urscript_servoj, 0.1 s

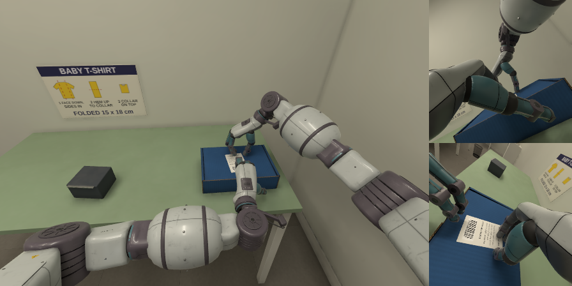R joints 90 30 -48 65 87 -81 -57, 878 -179 875, 0 0 -100, 19 98 0, 25, tips 21 35 153, 29 81 155, 6 81 155. L joints 84 17 -90 106 144 86 -88, 739 -160 880, 81 -5 -59, -59 1 -81, 69, tips 97 12 133, 30 -77 155, 6 -77 155. Torso joints 413. Base. Head -5 35. Camera 231 -8 1382, 82 -7 -57, -9 -100 0
servoj([1.5762, 0.5312, -0.8310, 1.1351, 1.5178, -1.4127, -0.9907]) # right
rq_move(201) # right
set_thumb([0.021, 0.035, 0.153]) # right
set_index([0.029, 0.081, 0.155]) # right
set_middle([0.006, 0.081, 0.155]) # right
servoj([1.4586, 0.2921, -1.5685, 1.8468, 2.5056, 1.5075, -1.5387]) # left
rq_move(108) # left
set_thumb([0.097, 0.012, 0.133]) # left
set_index([0.030, -0.077, 0.155]) # left
set_middle([0.006, -0.077, 0.155]) # left
set_torso([0.413])
set_base([0.000, 0.000, 0.0000])
set_head([-0.0880, 0.6092])

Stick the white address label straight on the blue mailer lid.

servoj([1.5759, 0.5284, -0.8330, 1.1287, 1.5142, -1.4102, -0.9950]) # right
rq_move(199) # right
set_thumb([0.021, 0.035, 0.154]) # right
servoj([1.4537, 0.2874, -1.5700, 1.8264, 2.5000, 1.4960, -1.5285]) # left
rq_move(109) # left
set_thumb([0.101, 0.011, 0.131]) # left
set_index([0.030, -0.076, 0.155]) # left
set_base([0.000, 0.000, -0.0001])
